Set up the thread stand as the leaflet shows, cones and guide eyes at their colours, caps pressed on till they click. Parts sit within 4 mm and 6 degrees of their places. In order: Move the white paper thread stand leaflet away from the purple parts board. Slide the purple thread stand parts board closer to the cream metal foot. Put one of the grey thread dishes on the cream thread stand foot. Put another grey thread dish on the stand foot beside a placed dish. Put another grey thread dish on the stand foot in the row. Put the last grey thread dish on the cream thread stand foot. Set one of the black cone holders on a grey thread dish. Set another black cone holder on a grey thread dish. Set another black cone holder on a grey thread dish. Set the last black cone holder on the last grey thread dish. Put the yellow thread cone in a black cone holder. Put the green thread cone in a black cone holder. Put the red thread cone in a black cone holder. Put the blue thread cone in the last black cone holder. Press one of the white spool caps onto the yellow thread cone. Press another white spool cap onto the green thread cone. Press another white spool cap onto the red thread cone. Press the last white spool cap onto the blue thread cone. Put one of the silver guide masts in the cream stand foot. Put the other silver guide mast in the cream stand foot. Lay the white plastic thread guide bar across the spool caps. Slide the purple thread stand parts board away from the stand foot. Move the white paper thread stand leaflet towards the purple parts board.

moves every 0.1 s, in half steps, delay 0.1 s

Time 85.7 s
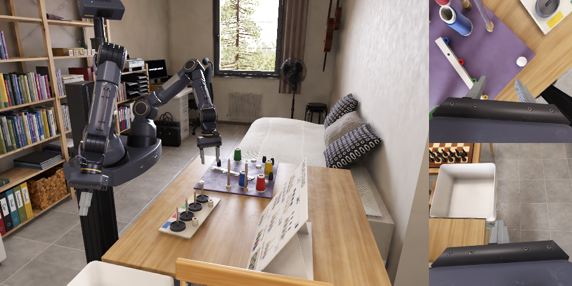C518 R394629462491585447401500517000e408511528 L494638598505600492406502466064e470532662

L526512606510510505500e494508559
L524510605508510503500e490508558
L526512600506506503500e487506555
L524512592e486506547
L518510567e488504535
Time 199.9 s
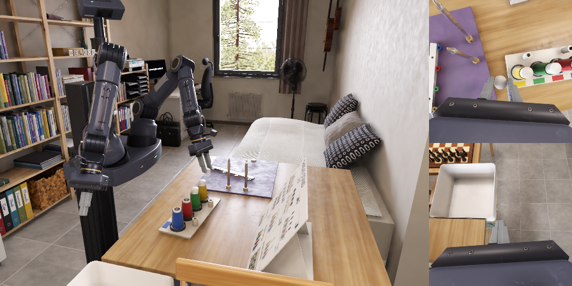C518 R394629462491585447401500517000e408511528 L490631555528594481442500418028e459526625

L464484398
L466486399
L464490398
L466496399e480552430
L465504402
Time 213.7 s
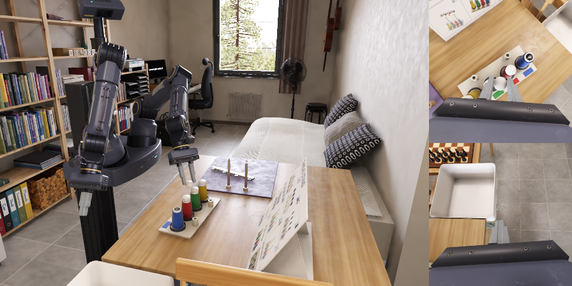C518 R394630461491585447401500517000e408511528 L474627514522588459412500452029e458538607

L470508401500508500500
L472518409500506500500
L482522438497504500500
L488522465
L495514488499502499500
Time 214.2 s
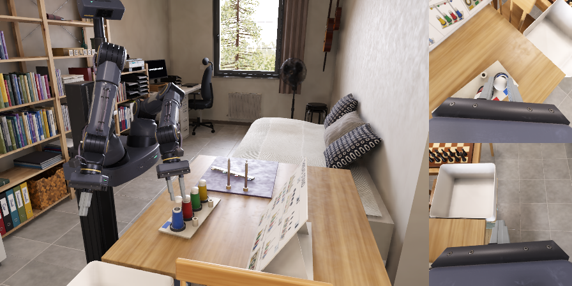C518 R394630461491585447401500517000e408511528 L467631489519589458409500458029e450555589

L497504500
hold
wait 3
L500498506
hold
hold
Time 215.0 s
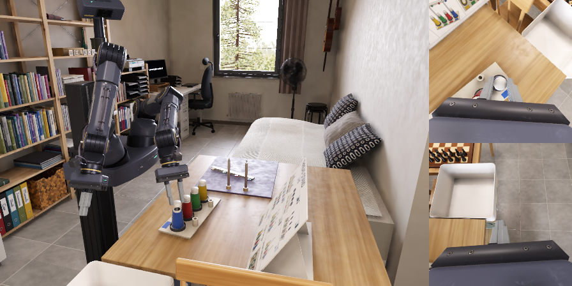C518 R394630461491585447401500517000e408511528 L467633487519588457409500459029e449557587

hold
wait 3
L497504503
L497510503
L497516503
L498516504
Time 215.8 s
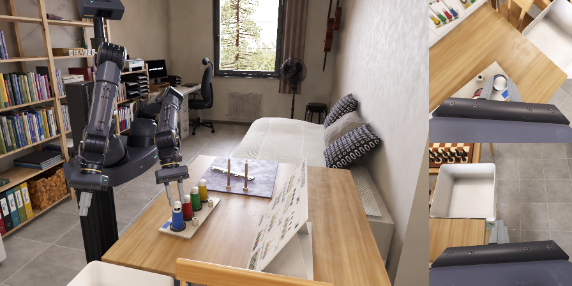C518 R394630461491585447401500517000e408511528 L466634487519588457409500459029e449558587

L498516504
L500514503e506516497
L498512504
hold
hold
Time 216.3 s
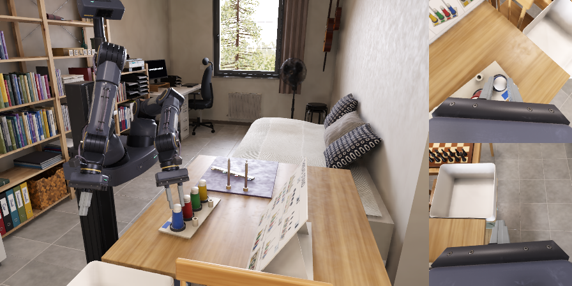C518 R394630462491585447401500517000e408511528 L466637487519588457409500459029e450559587

L498504504
L498498504500500500512
hold
L498496504
hold
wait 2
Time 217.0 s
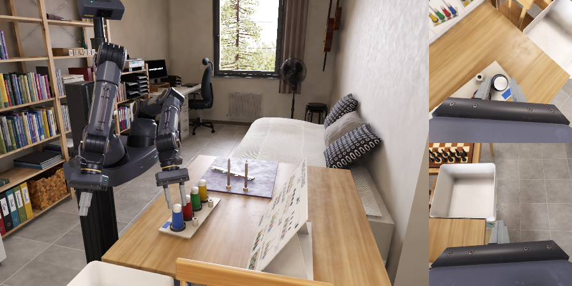C518 R394630461491585447401500517000e408511528 L467636488519588457409500459041e450559587

L498476504503498500500
L502456509504498502500
L514452528506496503500
L530460554507496505500
L543472574507496505500
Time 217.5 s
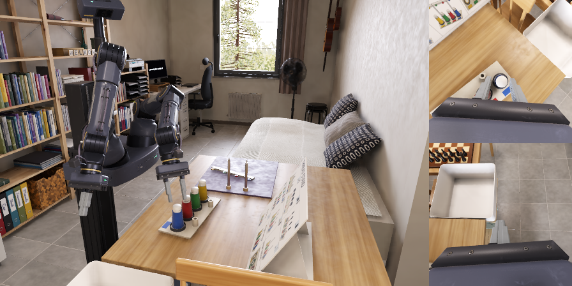C518 R394630461491585447401500517000e408511528 L468630490519590460410500457041e451555589

L552482588508494503500
L556486595510494505500
L553484595508496506500e545474567
L555484596508496506500e543478569
L555486593510494505497e534480564
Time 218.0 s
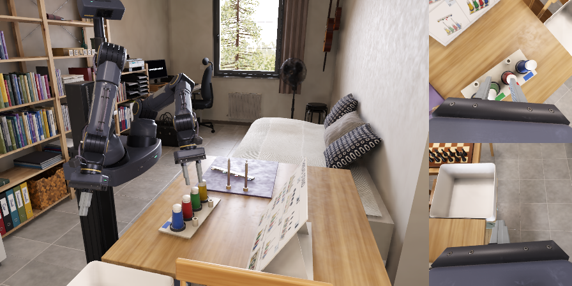C518 R394630461491585447401500517000e408511528 L482624513517593467412499453041e462544606

L553486592510494505500e528482564
L555486593510494505500e525486564
L556484595510494505500
L555484593507496505500
L556484595507496505500
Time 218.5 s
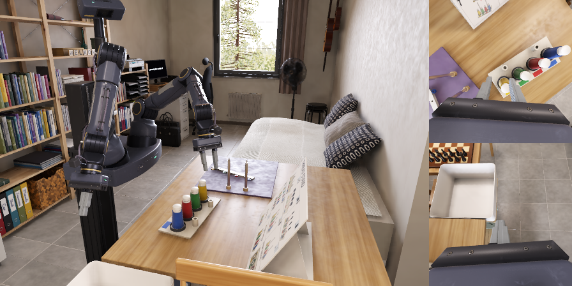C518 R394630462491585447401500517000e408511528 L497621538514596476414499448038e470539624

L555486593510494505500
L553486592510494505500
L549486585508496503500
L538490566506496503500
L522494542e510506523
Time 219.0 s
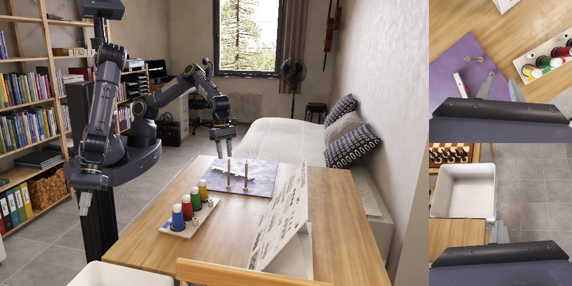C518 R394629462491585447401500517000e408511528 L512617563511598483417500445038e472536640

L510496520503498500500
hold
hold
hold
hold
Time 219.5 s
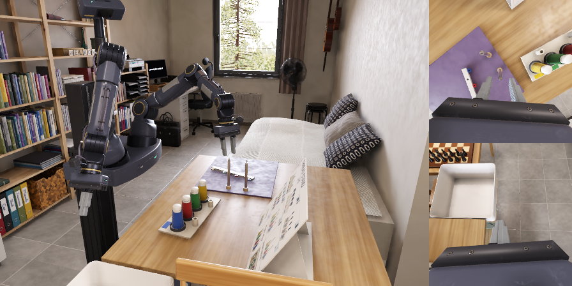C518 R394629462491585447401500517000e408511528 L515616568510598486418500443038e473536643

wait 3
L499514501
L499532501
L498552504
L498564504
L497568503
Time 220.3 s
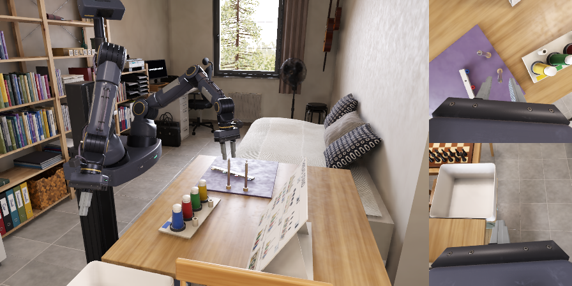C518 R394629462491585447401500517000e408511528 L515623568510598486418500443038e475539642

L499564501
L500548503
L497532503
L497514503
hold
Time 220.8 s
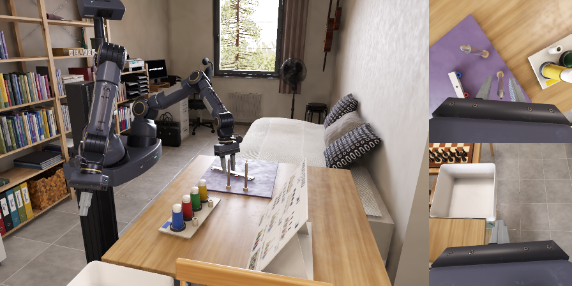C518 R394629462491585447401500517000e408511528 L515638568510598486418500443038e478545639

L500498503
L500498503500502500462
hold
hold
hold
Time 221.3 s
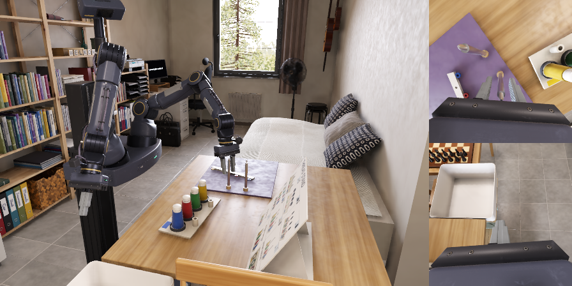C518 R394629462491585447401500517000e408511528 L515639568510598486417500444038e478545639

hold
hold
hold
hold
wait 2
L499480501
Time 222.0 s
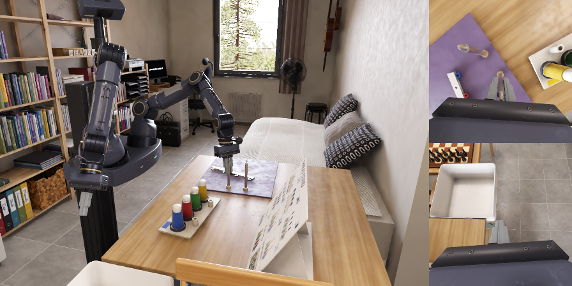C518 R394629462491585447401500517000e408511528 L515639568510598486417500444011e478545639

L497462500
L492458491
L487464480
L477474454e496502471
L465488432
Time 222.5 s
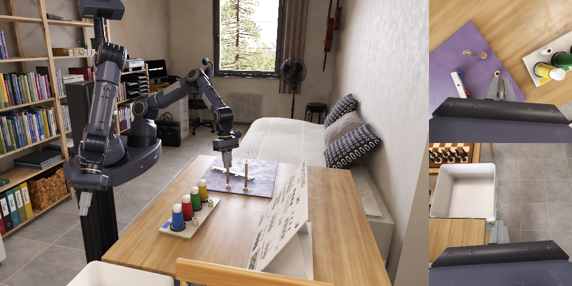C518 R394629462491585447401500517000e408511528 L513630565510598486417500444011e476542639

L459496421
L458496417
L456494416
L458494417
L460494420
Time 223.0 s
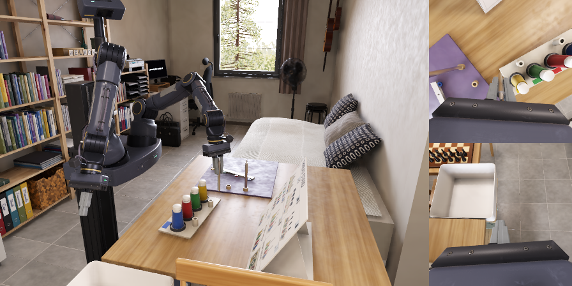C518 R394630461491585447401500517000e408510528 L503629542510599486417500444011e473545622

L464496427
L472496448
L482496468
L491496487
L496498498
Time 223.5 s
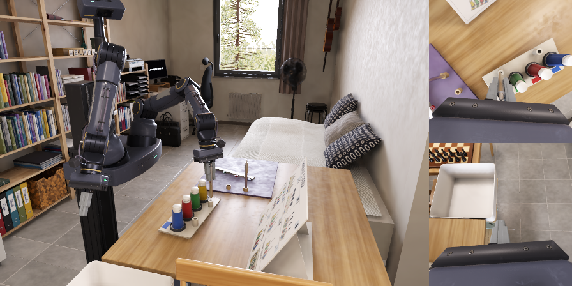C518 R394630461491585447401500517000e408510528 L495628527510599486417500444011e467550608

hold
hold
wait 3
L499504501
L499510501
L500514503
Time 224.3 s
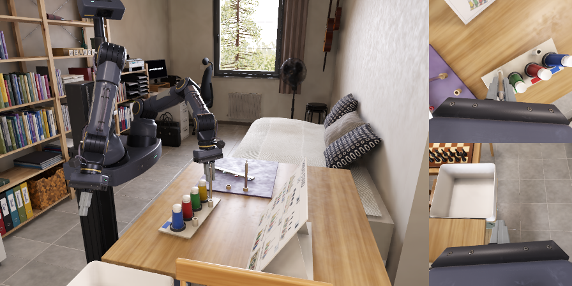C518 R394630461491585447401500517000e408510528 L495629526510599486417500444011e467550607

L500514503
L498510504
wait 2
L499496501
L499500501
L499512501
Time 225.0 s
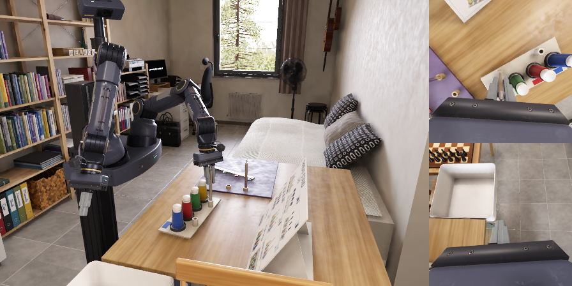C518 R394630461491585447401500517000e408510528 L495632527510598486417500444011e467552607

L499524501e507520499
L499526501
L499522501499500501517
L499510501
L499502501499500499500
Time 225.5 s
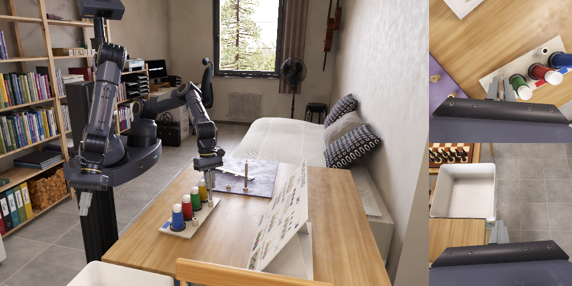C518 R394629462491585447401500517000e408511528 L495638527509599486417500444011e468555606

hold
hold
hold
L498498504
hold
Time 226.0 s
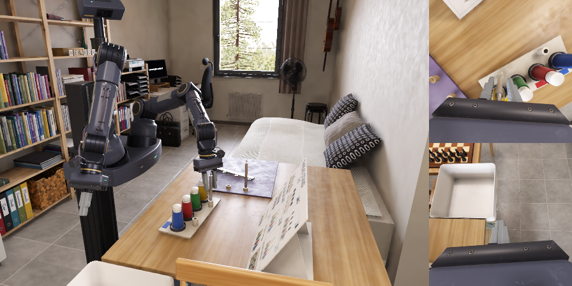C518 R394630461491585447401500517000e408511528 L495638526510598485417500444028e468555606

hold
hold
L500478503
L499454501
L499426501
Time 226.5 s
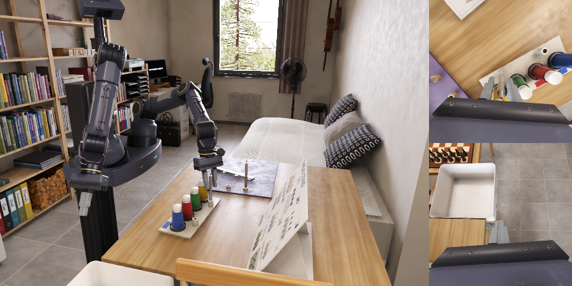C518 R394630461491585447401500517000e408511528 L496635527510598485417500444028e468554607

L498410504
L501400504
L504402507
L517428519496500498500
L535456536493500495510
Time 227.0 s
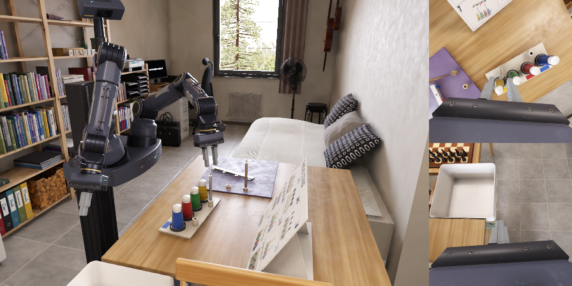C518 R394630461491585447401500517000e408511528 L496611527510598485417500444028e465544609

L555484552490500492500
L568506563486500491500e533488572
L573516569486500491500e537498577
L573516569486500491500
L572516567486500491500
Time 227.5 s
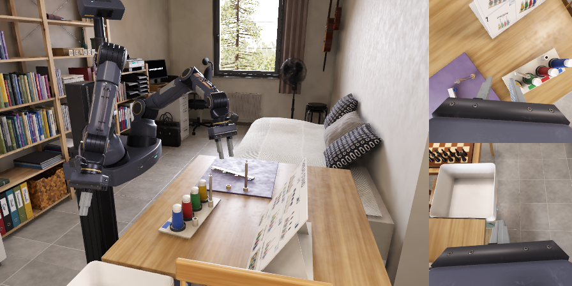C518 R394629462491585447401500517000e408511528 L513610543517595474417500444038e471540626

L572518567486500491500
L572516567486500491500
L562512560486500491500
L547508546489498494500
L528506528494500497500
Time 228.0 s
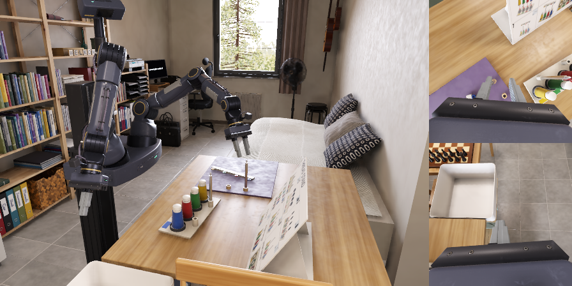C518 R394629462491585447401500517000e408511528 L532615560525589463417500444038e477541644

L513502515497500497500
hold
hold
hold
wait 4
L499516501
